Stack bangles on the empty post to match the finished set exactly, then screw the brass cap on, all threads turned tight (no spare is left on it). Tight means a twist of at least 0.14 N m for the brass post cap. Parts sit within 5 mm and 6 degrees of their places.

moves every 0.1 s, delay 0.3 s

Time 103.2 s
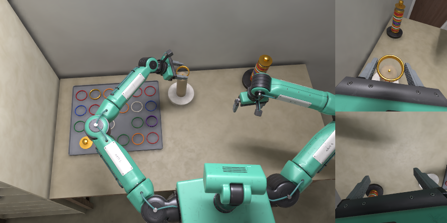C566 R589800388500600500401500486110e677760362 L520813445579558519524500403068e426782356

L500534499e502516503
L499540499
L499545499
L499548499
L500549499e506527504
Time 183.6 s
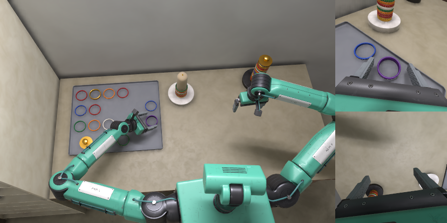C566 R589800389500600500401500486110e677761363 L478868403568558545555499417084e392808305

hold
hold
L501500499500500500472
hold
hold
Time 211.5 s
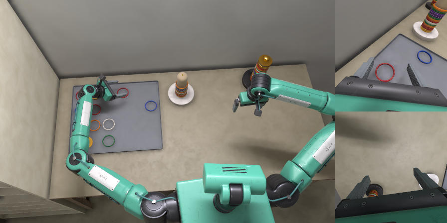C566 R589800388500600500401500486110e677760362 L432860445568558545555500416084e404815329

hold
hold
hold
hold
L502498499
hold
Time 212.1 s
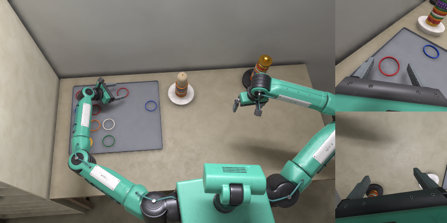C566 R589800388500600500401500486110e677760362 L431863445568558545555500417084e405817329

hold
L501499499
hold
L501500500
L504503502
L509507505
L510513506
L509517505
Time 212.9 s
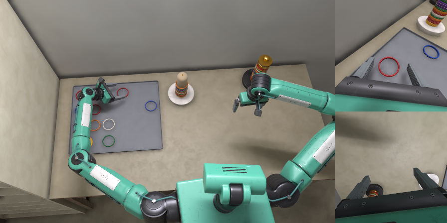C566 R589800388500600500401500486110e677760362 L433864446568558545555500416084e405817330

L506516503
L502513501
L501507499
hold
hold
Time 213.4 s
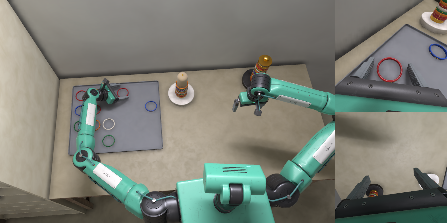C566 R589800389500600500401500486110e677760362 L436872448568558545555500416084e409821333

L500499499500500500472
hold
hold
hold
hold
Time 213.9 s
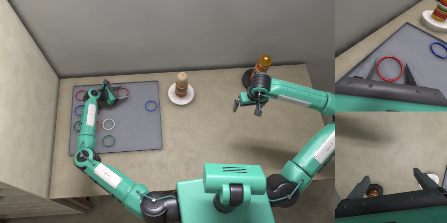C566 R589800388500600500401500486110e677760362 L436872448568558545555500416067e409822333

hold
L501491499
L502482499
L506469499e494485499
L512459499e493481499
L519453498500502500500e495480500
L527451498500504499500e498481503
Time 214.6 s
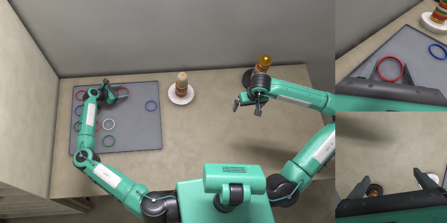C566 R589800389500600500401500486110e677760362 L436868448568558545555500417067e407818332

L533453498500505500500e500481505
L537456498500505500500
L541458498500506500500
L543460498500507499500
L545463498500507499500
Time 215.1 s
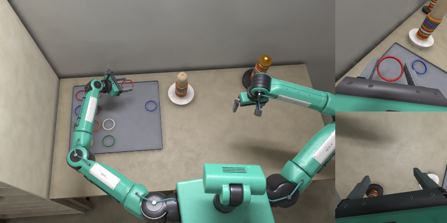C566 R589800388500600500401500486110e677760362 L449844448570558541551500414067e405808333

L547467497500508500500e512486517
L549468497501508500500
L551471497501507500500
L552475497500507500500
L553478497500507500500
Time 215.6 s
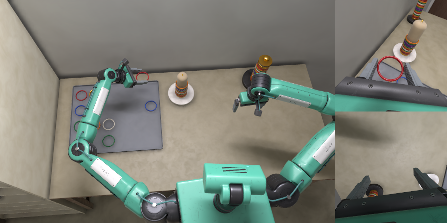C566 R589800389500600500401500486110e677760362 L473824447575558532539500408067e410800341

L555484497500507500500e522490523
L554489497500506500500
L550495497500504500500
L545500498500503499500
L534504498
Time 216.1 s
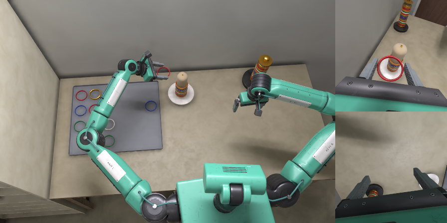C566 R589800389500600500401500486110e677761362 L501814446578558522527500404067e420795352

L521505498
L510503498
hold
hold
L499499499
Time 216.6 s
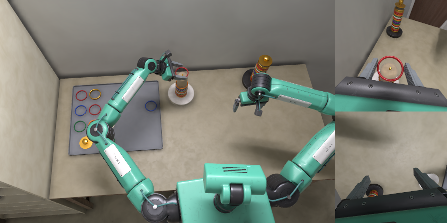C566 R589800389500600500401500486110e677760362 L520815445579558519523500403067e427796357

hold
hold
L499499499
L498499498
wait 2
L500499499
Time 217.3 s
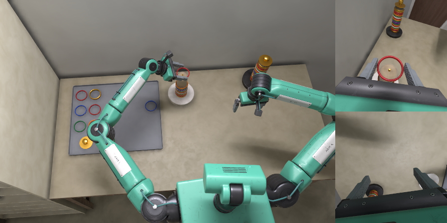C566 R589800389500600500401500486110e677760362 L520815445580558519523500403067e427796357

hold
L500502499500500501500
L500507499
L500513500
L500519499e501509500
L500524499e501510500
L500530499
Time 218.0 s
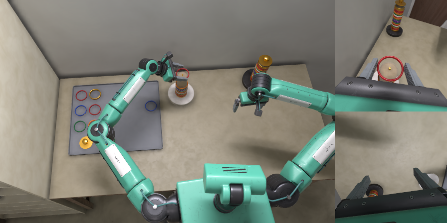C566 R589800388500600500401500486110e677760362 L520818445579558519523500403067e427798357

L500532499
L500531499
L499525499
L499518499
L500510498501500500517
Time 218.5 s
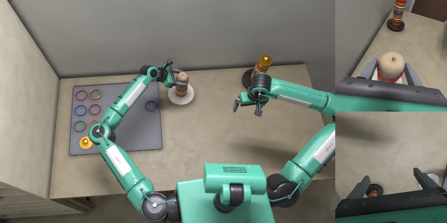C566 R589800389500600500401500486110e677760362 L520834445579558519523500403067e427805357

hold
L500500499500500500500
hold
hold
hold
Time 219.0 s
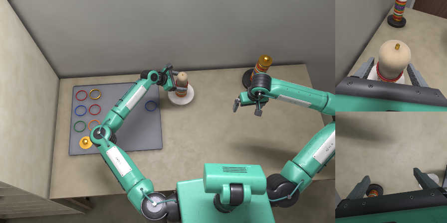C566 R589800388500600500401500486110e677760362 L520839445579558519523500403084e427809356

L492497497
L483495494
L471493491e484496487
L461492488e479496482
L452490484e474496476
L449491480500499500500
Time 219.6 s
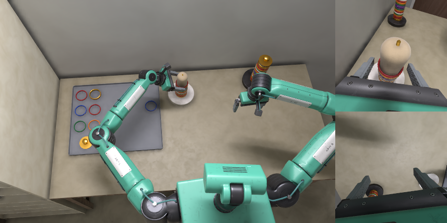C566 R589800389500600500401500486110e677760362 L515839444579558519523500403084e423808353

L448492479500498500500
L448495477500497500500
L448497475500496500500
L449499474500495500500e475496462
L450501474500495500500e477495460
